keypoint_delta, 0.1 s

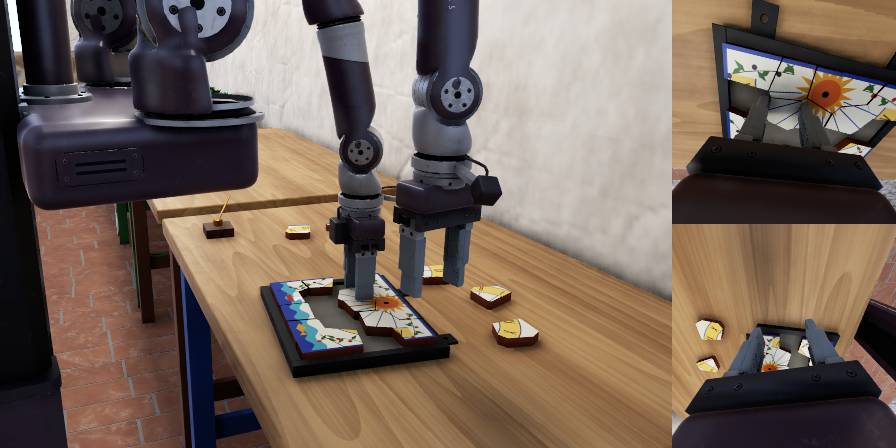R 120 286 716, -1 100 0, -83 -1 -56, 58. L 40 390 949, 0 100 0, 30 0 -95, 44. Base. Camera 431, 0 29 96, 100 -1 0

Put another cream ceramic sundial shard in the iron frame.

R501503509510500509489500489 L500494499500500501500500501 B500500500
